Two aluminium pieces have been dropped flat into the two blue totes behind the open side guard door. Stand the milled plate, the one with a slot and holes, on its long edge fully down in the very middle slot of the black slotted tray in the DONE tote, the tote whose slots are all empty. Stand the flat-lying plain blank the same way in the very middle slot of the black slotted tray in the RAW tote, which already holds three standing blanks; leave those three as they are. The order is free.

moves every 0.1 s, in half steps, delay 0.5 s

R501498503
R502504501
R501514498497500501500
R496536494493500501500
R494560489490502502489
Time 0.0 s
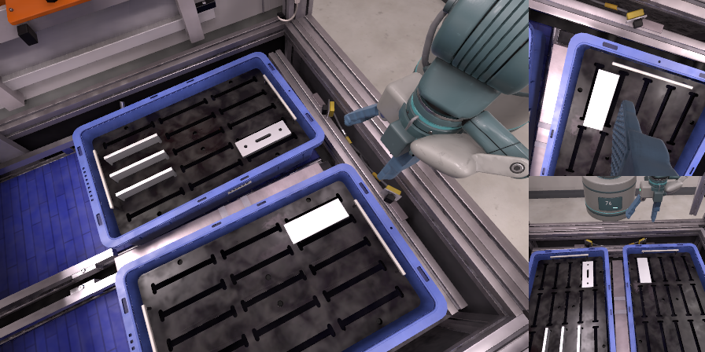C566 R545601297501600500544500410090e603482351

R490586483489502506500
R489606476485502509487
R487618475485502511500
R485622474485502511500
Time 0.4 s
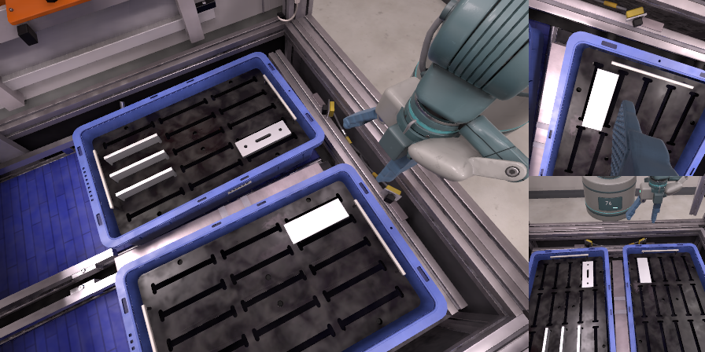C566 R545604296500600499544499410090e602483350

R490610478486502512500
R491594485489502511500
R497568492
R499544497
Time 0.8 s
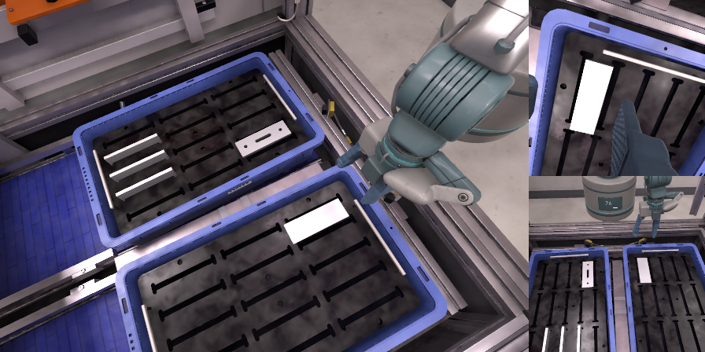C566 R543623292496600491543493410066e596490345

R500520500
hold
hold
hold
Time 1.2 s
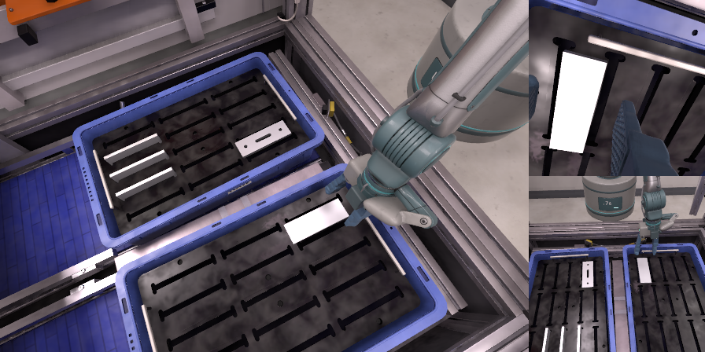C566 R540646287490598484542490410066e587502336

hold
hold
hold
R501496503
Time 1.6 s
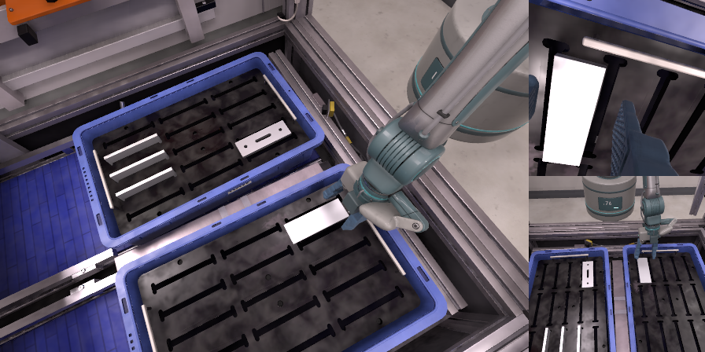C566 R540650287489598483542489410066e585506334

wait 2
R500498504
R495502507
R491510507
R488522508
R487532510
R489532511
R493526512
R498518510
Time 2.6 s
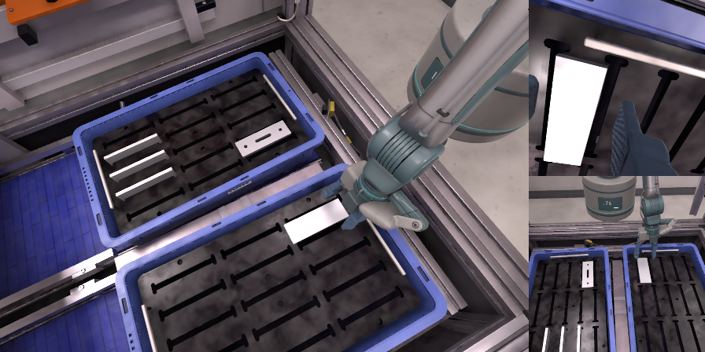C566 R540650287489598483542489410066e585506334

R499512506
R501506503
hold
hold
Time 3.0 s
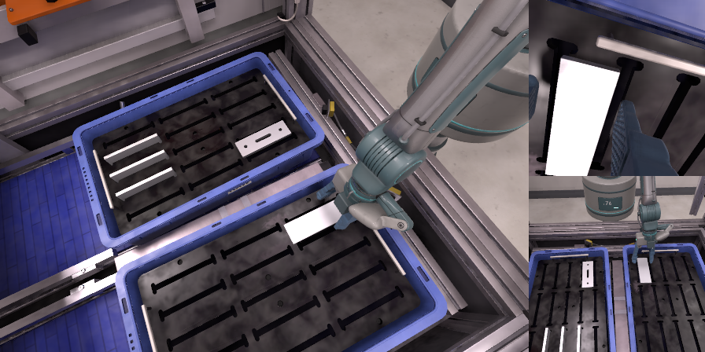C566 R537657289489598483542489410066e581511333

R501496503500500500474
hold
hold
hold
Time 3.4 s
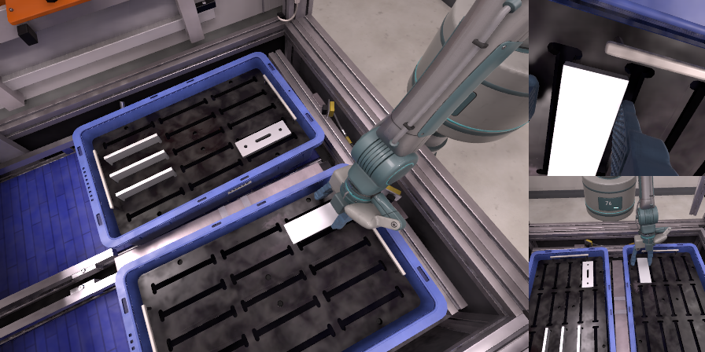C566 R537660290489598483542489410066e580513332

hold
hold
hold
hold
R501486503
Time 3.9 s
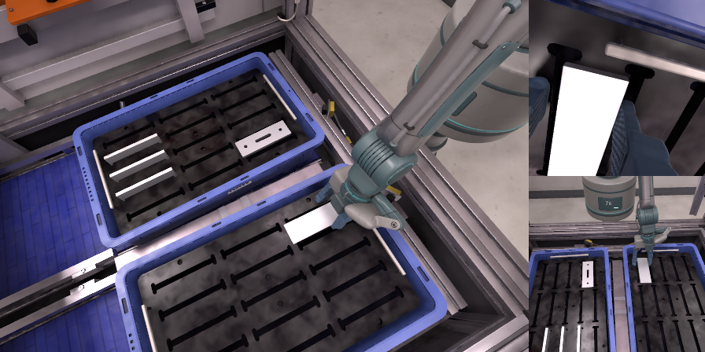C566 R537660290489598483542489410050e580513332

R501474503
R501454503
R500440500498502499500
R499436497496510494500
R497438492495522487500
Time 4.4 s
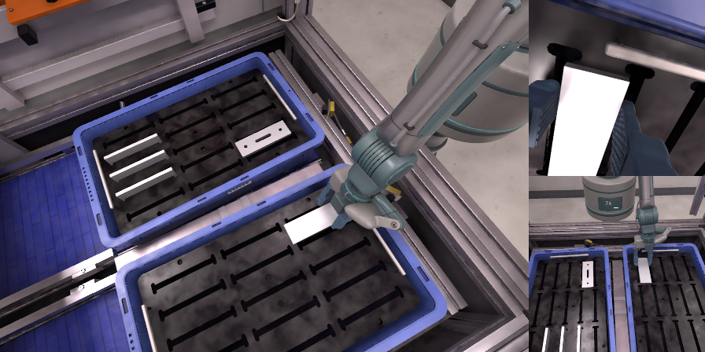C566 R537660290489598483542489410050e580513332

R491438485491538476500
R487436479486550468500
R487440475480554461500
R488446473476556455500
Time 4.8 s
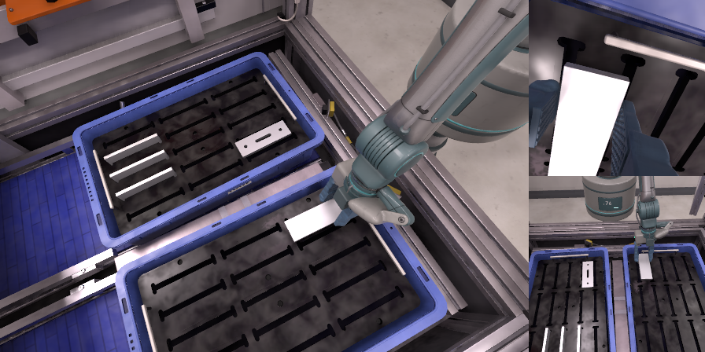C566 R537651290490598483541488409050e582508335

R488456471474556450500
R488462471473554447500
R488468471472550444500
R487472470470548444500
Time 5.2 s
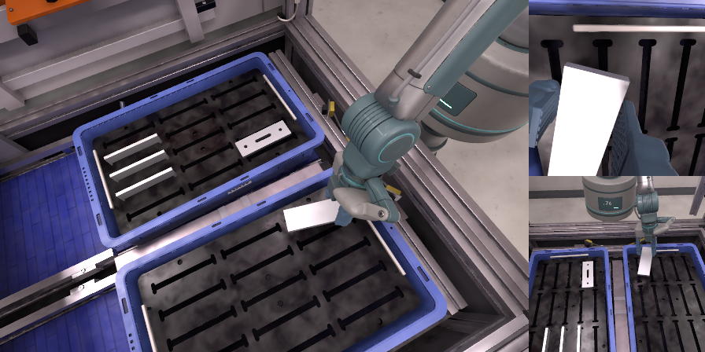C566 R535638286502597476509476403050e583503340

R487476470469544441500
R487480470467542440500
R487486470463540439500
R485490470462538440500
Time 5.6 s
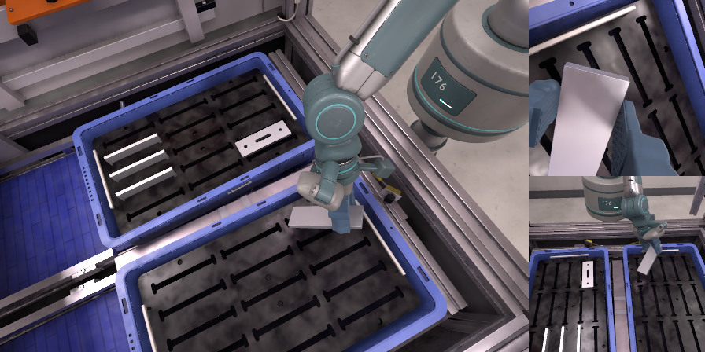C566 R532630279522586455461465415050e576506345

R485498474463532443500
R486502477467526451500
R490508483473520462500
R492508488481514474500
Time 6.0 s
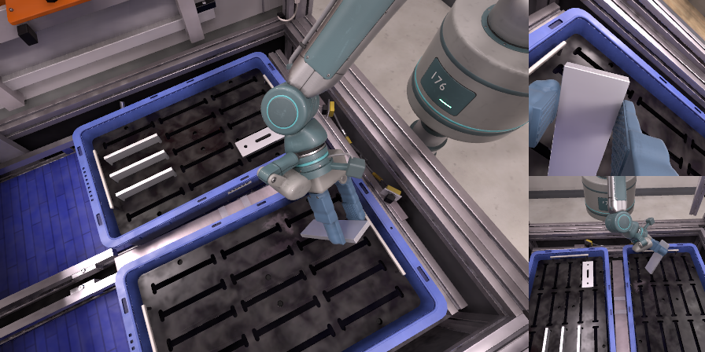C566 R529626273535560428424474440050e567515349

R497512497489508485500
R500514500
hold
hold
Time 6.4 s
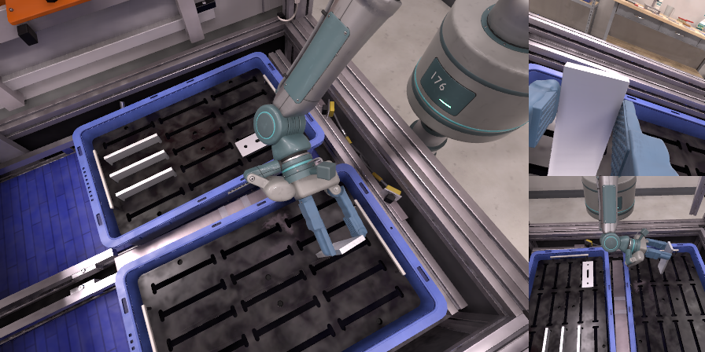C566 R526625267535526410407494463050e558531350

hold
hold
hold
hold
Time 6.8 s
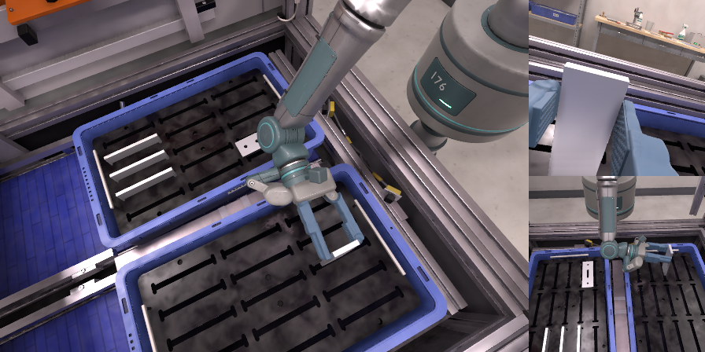C566 R525628266532517407405501468050e555539349

R504498500
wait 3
R499504502
R498510499
R498516499
R500518500
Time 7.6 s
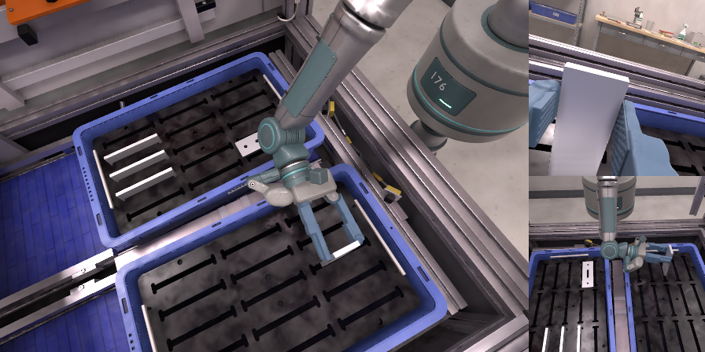C566 R525629265532517407405500468050e555540349

R504520502
R504522502
R502522501
R499520502
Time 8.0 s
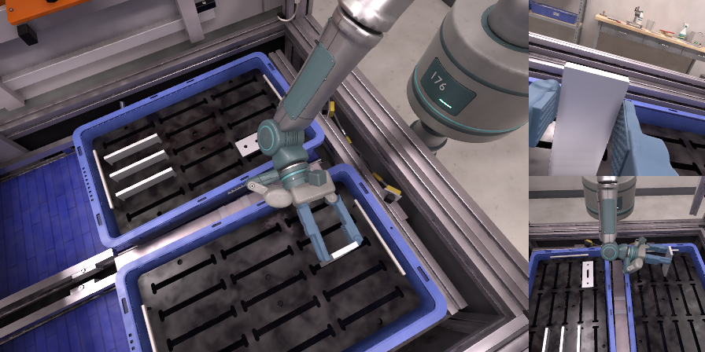C566 R525631265532517407405501467050e555541349

R501512503
hold
hold
R502496501500500500514
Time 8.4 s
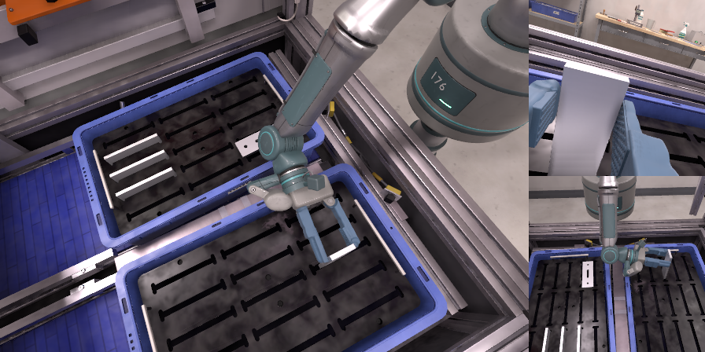C566 R525636265532517407405500467050e554545349

hold
hold
hold
hold
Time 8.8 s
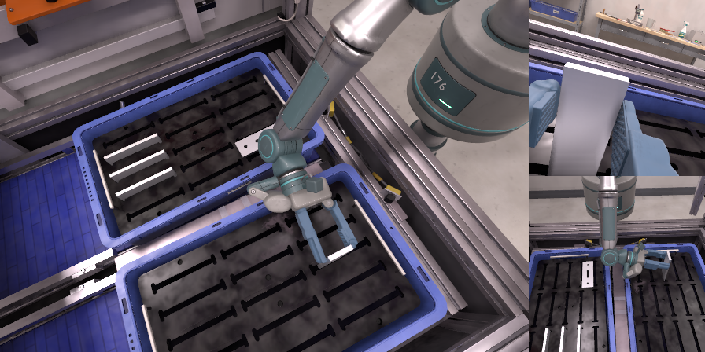C566 R525638265532517407405500468050e553548348

hold
R498498504
R493498506
R487498514
R483498523
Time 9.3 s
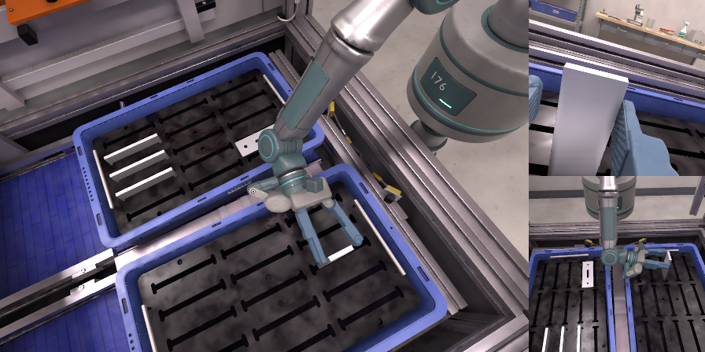C566 R524638265532517407405501468064e553548348

R487498529505500498500
R496498524513502495500
R505496519526508489500
R512496518541512481500
R518494519553518477497
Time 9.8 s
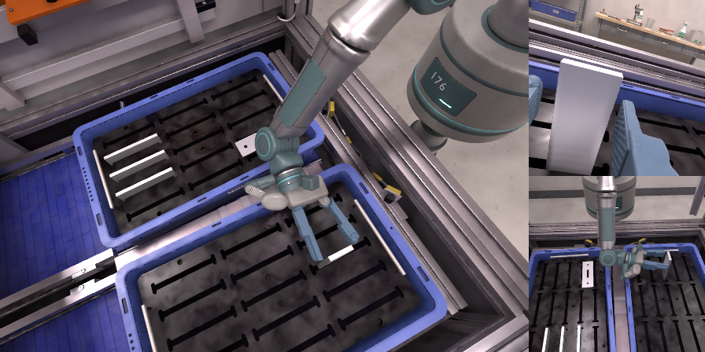C566 R522638267532517407405500468064e553549349

R524496519564524477500
R531494520569530482492
R532494518569536486500
R532496518568544494492
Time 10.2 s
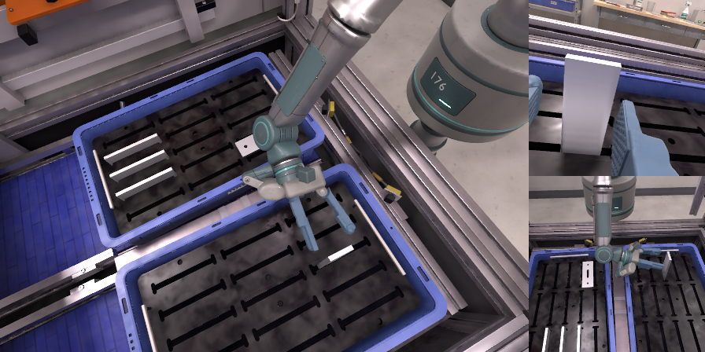C566 R522638272530527409405510472064e553544352

R533498519565550502500
R532494516553550509491
R526494511538546514500
R522496509530540517500
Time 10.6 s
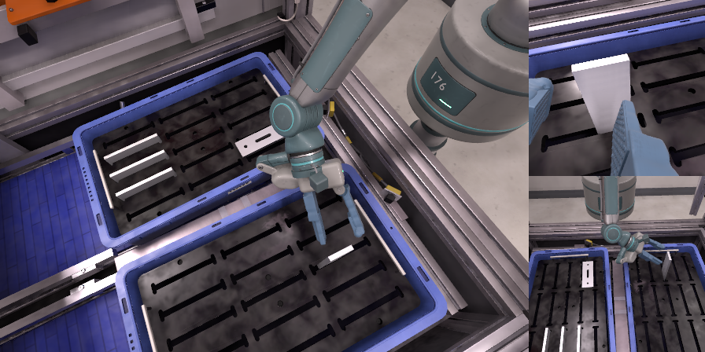C566 R527638276521561423406533500056e561523351

R522498509524540519494
R527494503514548528500
R530492502507550535500
R527494503499540532500
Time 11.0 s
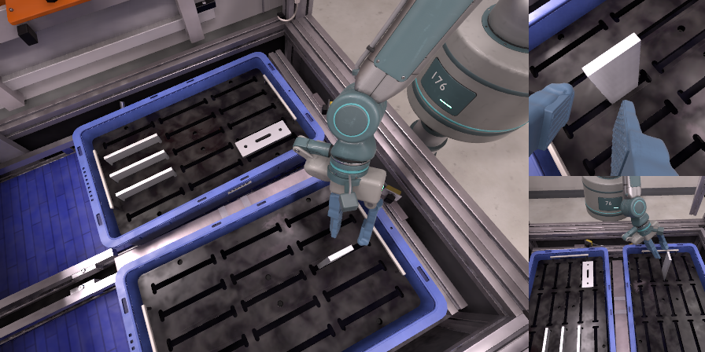C566 R533637279498587451414523545039e578505344

R520496500491528527500
R513496495486524522500
R514496493484522522500
R515496491480520522500
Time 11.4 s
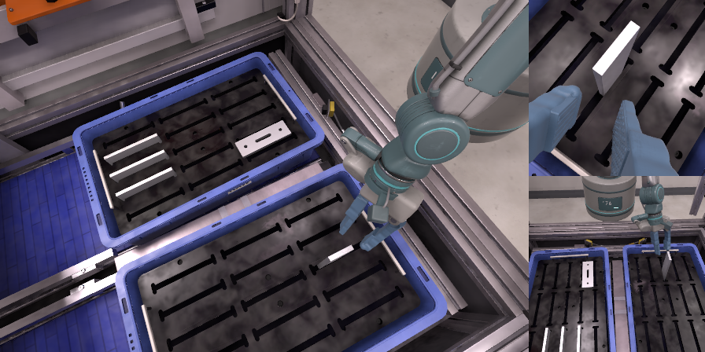C566 R537637280470590469431502572033e591498338

R512496492480516517500
R503498493486510512500
hold
hold
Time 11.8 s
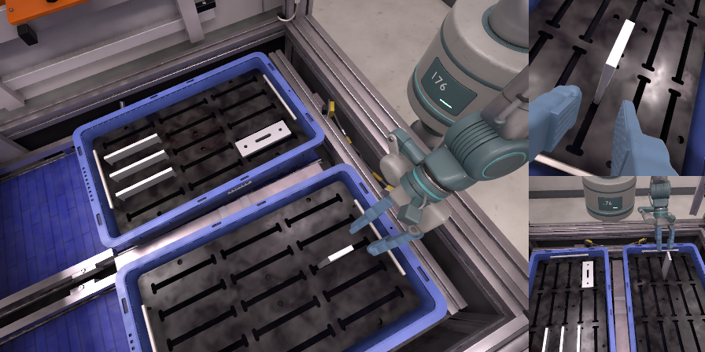C566 R541636279448581473448496586033e599497331

R501498503
hold
hold
hold
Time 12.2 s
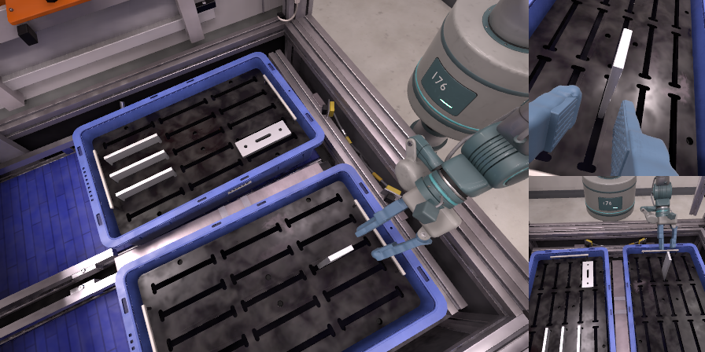C566 R542636277436571470457500590033e602500325

hold
R498496504
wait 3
R497506501
R490516498
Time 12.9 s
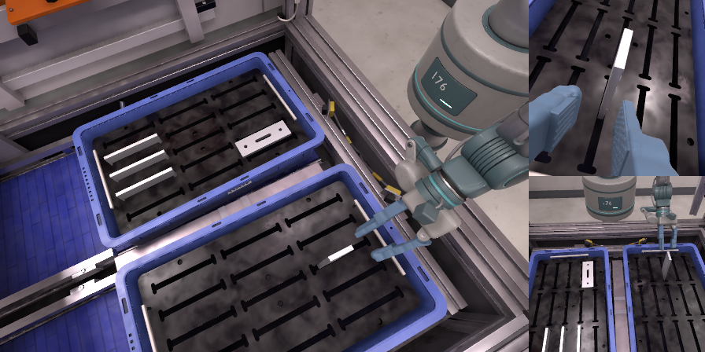C566 R542636277436571470457500590033e602501325

R479522493
R471520487499500502500
R470512485
R473502482
R480496485
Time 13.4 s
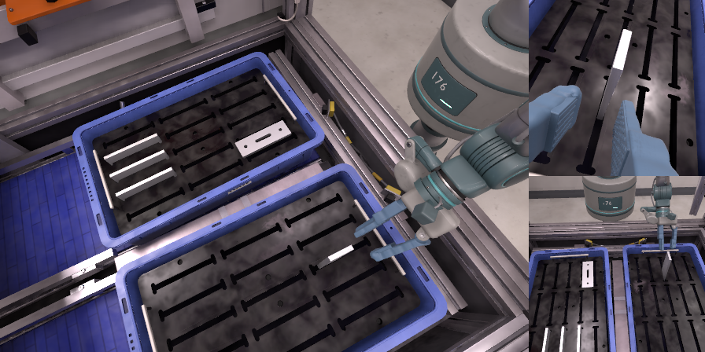C566 R542636277436571470457500590033e602501325

R485496489
R492496494
hold
hold
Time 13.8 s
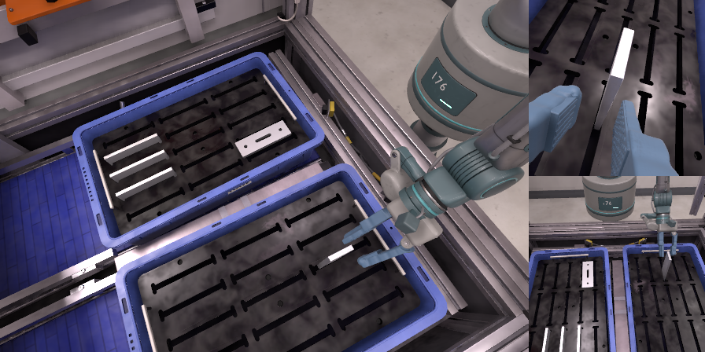C566 R536641274436571470457500590033e598506322

R501496503500500500467
hold
hold
hold
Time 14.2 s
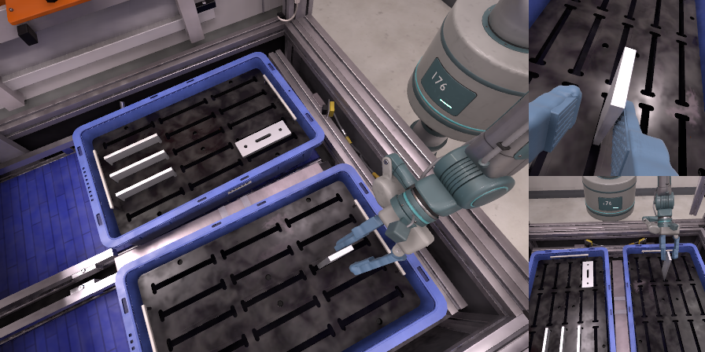C566 R532641271436571470457500590033e597508322

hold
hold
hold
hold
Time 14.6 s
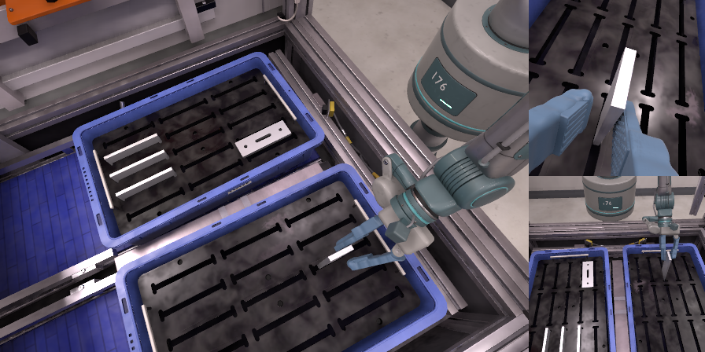C566 R533641271436571470457500590012e597508322

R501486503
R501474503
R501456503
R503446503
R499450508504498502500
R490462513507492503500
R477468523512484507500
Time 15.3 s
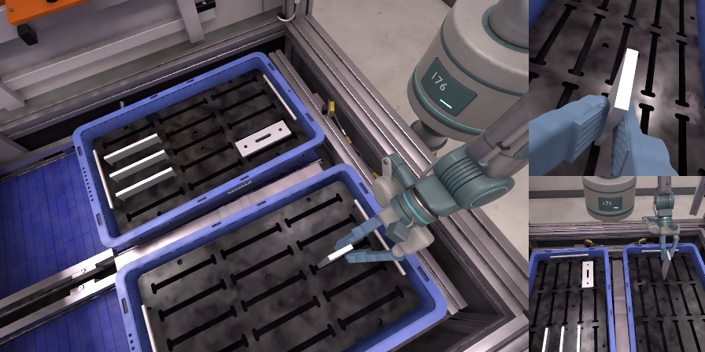C566 R533640271436571470457500590009e597507322

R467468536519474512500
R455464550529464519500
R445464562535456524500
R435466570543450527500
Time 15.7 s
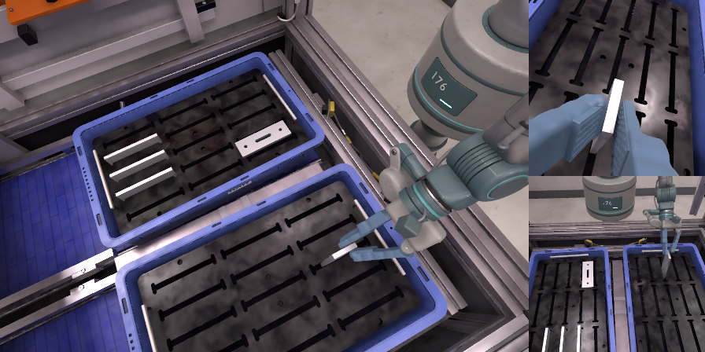C566 R533631272436571470457499590011e600501327

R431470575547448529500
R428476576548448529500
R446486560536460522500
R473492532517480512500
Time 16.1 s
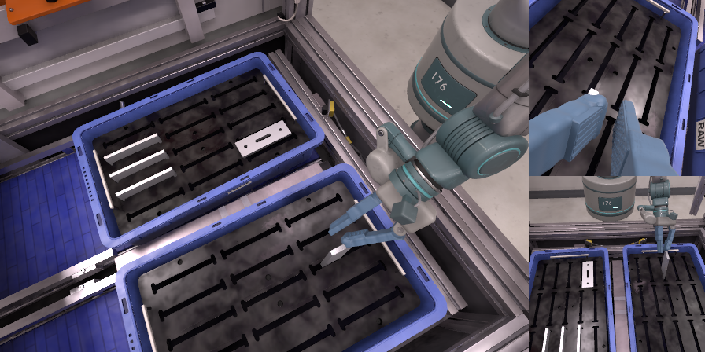C566 R526625278436570468442482580011e597496334

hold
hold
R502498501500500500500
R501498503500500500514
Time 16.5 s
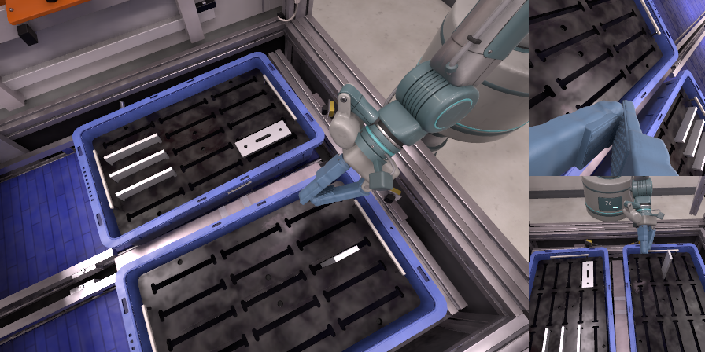C566 R512619293435568466425449542000e591492345

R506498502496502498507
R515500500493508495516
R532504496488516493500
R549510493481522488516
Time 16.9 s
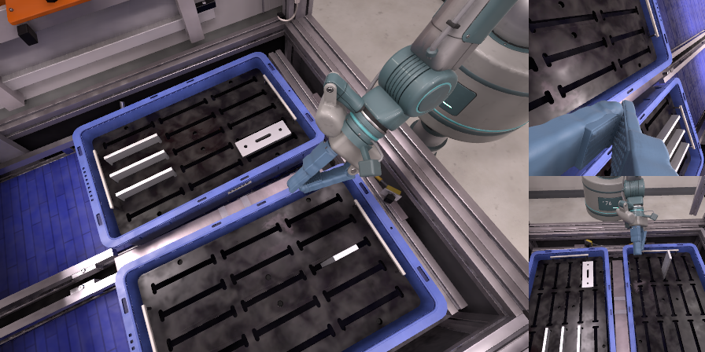C566 R509618297435568465424443531000e589492348

R567518485473532482500
R581526478468540478515
R595536467463546475500
R598542459461548475500
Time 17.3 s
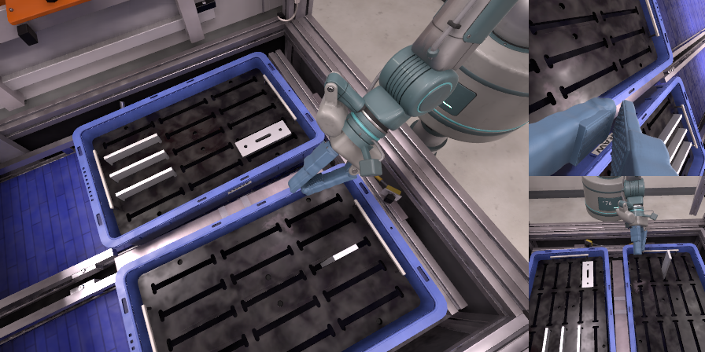C566 R510619297435568465424444534013e590492348

R589542455464544478500
R573538455468536482500
R553532462475528487500
R537526470482520490500
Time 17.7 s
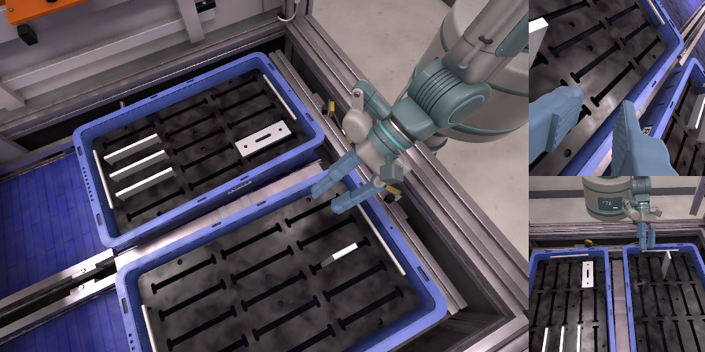C566 R522623293436569467429461559032e594492343

R517516481490512493500
R502510490
R497502497
hold
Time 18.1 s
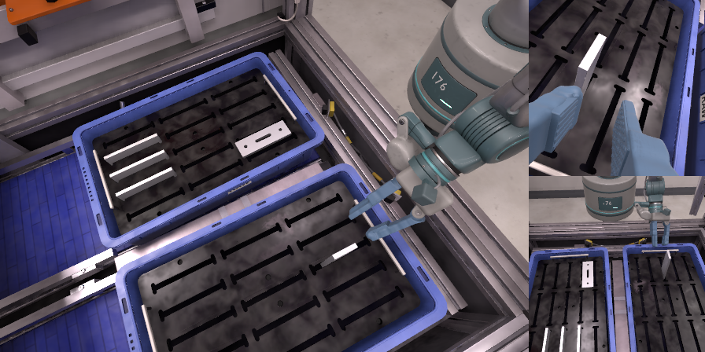C566 R540631284436571470448490585032e602496330

hold
hold
R496506498
R489514495
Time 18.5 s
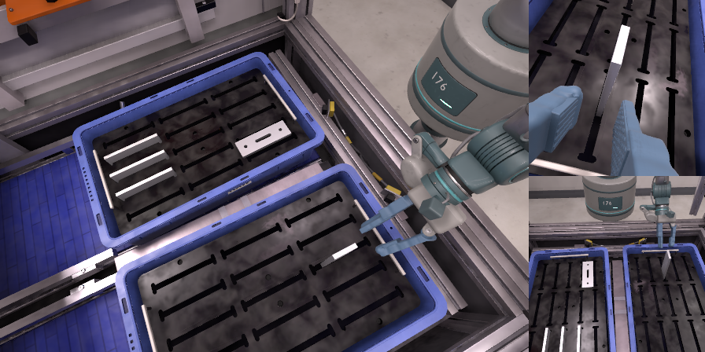C566 R545636279436571470458499591032e603500325

R476520490
R468518484
R468512482
R473500482
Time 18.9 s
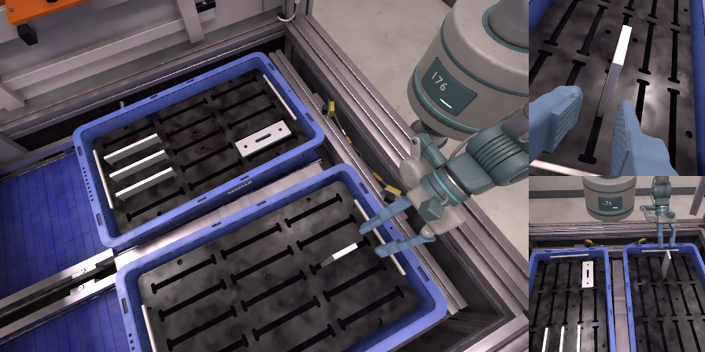C566 R544636278436571470457499590032e603500325

R478496484
R486496487
R492496494
hold
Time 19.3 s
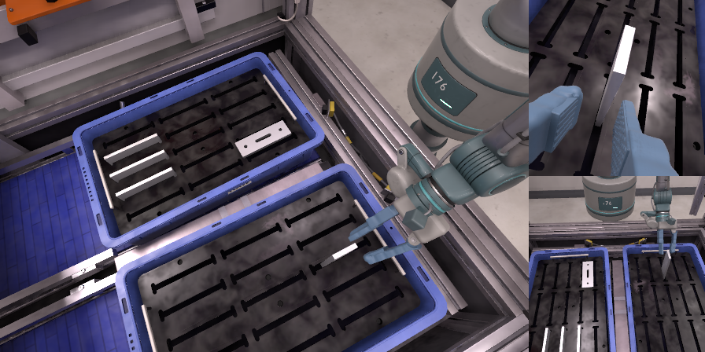C566 R539641275436571470457499590032e600505323

hold
R501496503499500502468
hold
R501498503
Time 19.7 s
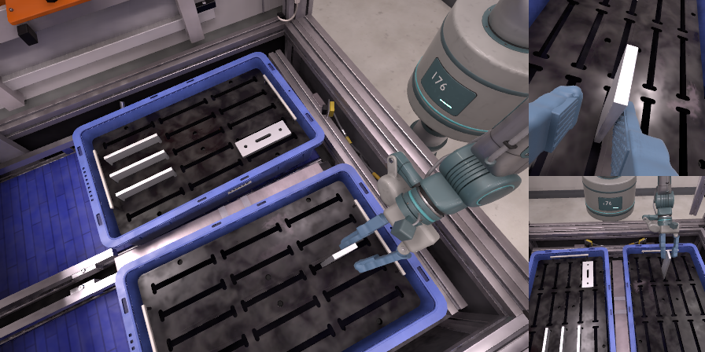C566 R535641272436571470457499590032e598507322

hold
hold
hold
hold
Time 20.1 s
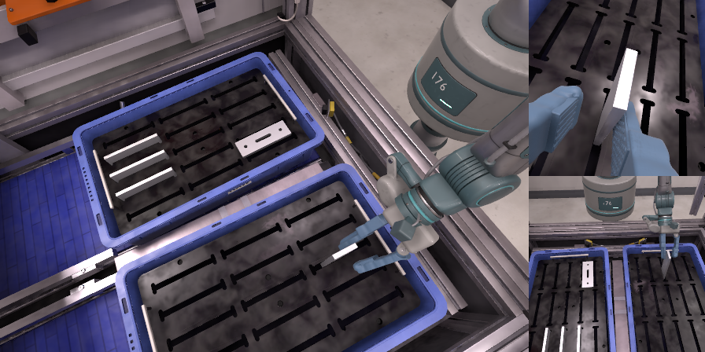C566 R535641272436571470457499590026e598507322

hold
R501486503
R501474503
R501456503
R501446503
R497448507502498501500
R490460513505492504500
